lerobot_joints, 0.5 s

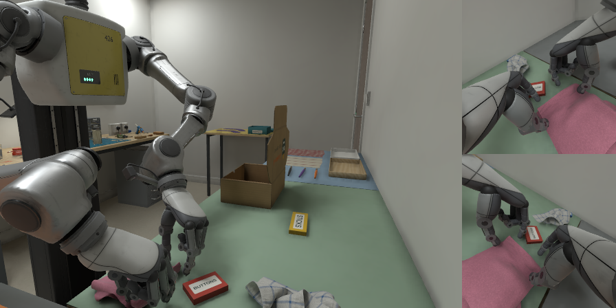R joints 6 33 -5 99 51 -66 -5, 571 -360 23, -8 24 -97, 95 32 0, 26, tips 14 21 134, 16 80 135, 7 47 80, -11 44 71. L joints 64 -1 -98 69 22 -49 106, 568 -268 27, -7 -25 -97, -96 26 0, 26, tips 14 -21 134, 16 -81 135, 7 -47 80, -11 -44 71. Torso joints 812. Base. Camera 851 -684 344, -36 91 -19, 93 37 0
{"right_j1.pos": 6.4, "right_j2.pos": 32.5, "right_j3.pos": -4.8, "right_j4.pos": 99.0, "right_j5.pos": 51.4, "right_j6.pos": -65.6, "right_j7.pos": -4.8, "right_grip.pos": 25, "right_thumb_x.pos": 13.8, "right_thumb_y.pos": 21.3, "right_thumb_z.pos": 133.7, "right_index_x.pos": 15.9, "right_index_y.pos": 80.5, "right_index_z.pos": 135.1, "right_middle_x.pos": 7.0, "right_middle_y.pos": 46.9, "right_middle_z.pos": 80.1, "right_ring_x.pos": -10.7, "right_ring_y.pos": 43.8, "right_ring_z.pos": 71.1, "left_j1.pos": 63.8, "left_j2.pos": -0.9, "left_j3.pos": -98.3, "left_j4.pos": 68.9, "left_j5.pos": 21.9, "left_j6.pos": -49.3, "left_j7.pos": 105.7, "left_grip.pos": 25, "left_thumb_x.pos": 13.8, "left_thumb_y.pos": -21.4, "left_thumb_z.pos": 133.9, "left_index_x.pos": 15.8, "left_index_y.pos": -80.5, "left_index_z.pos": 135.4, "left_middle_x.pos": 6.8, "left_middle_y.pos": -46.8, "left_middle_z.pos": 79.7, "left_ring_x.pos": -10.7, "left_ring_y.pos": -43.5, "left_ring_z.pos": 71.2, "t1.pos": 811.6, "forward.pos": 0.0, "left.pos": 0.0, "turn_left.pos": 0.0}

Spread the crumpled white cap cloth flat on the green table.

{"right_j1.pos": 8.3, "right_j2.pos": 36.1, "right_j3.pos": -3.2, "right_j4.pos": 109.0, "right_j5.pos": 49.6, "right_j6.pos": -73.8, "right_j7.pos": 5.0, "right_grip.pos": 25, "right_thumb_x.pos": 13.7, "right_thumb_y.pos": 21.1, "right_thumb_z.pos": 133.7, "right_index_x.pos": 15.8, "right_index_y.pos": 79.7, "right_index_z.pos": 135.8, "right_middle_x.pos": 7.0, "right_middle_y.pos": 47.0, "right_middle_z.pos": 80.3, "right_ring_x.pos": -10.7, "right_ring_y.pos": 43.8, "right_ring_z.pos": 71.2, "left_j1.pos": 70.0, "left_j2.pos": 5.0, "left_j3.pos": -94.8, "left_j4.pos": 77.0, "left_j5.pos": 28.9, "left_j6.pos": -52.4, "left_j7.pos": 101.0, "left_grip.pos": 25, "left_thumb_x.pos": 13.7, "left_thumb_y.pos": -21.1, "left_thumb_z.pos": 134.2, "left_index_x.pos": 15.7, "left_index_y.pos": -80.0, "left_index_z.pos": 135.4, "left_middle_x.pos": 6.7, "left_middle_y.pos": -47.1, "left_middle_z.pos": 79.9, "left_ring_x.pos": -10.7, "left_ring_y.pos": -43.5, "left_ring_z.pos": 71.3, "t1.pos": 812.0, "forward.pos": 0.1, "left.pos": -0.1, "turn_left.pos": 0.0}
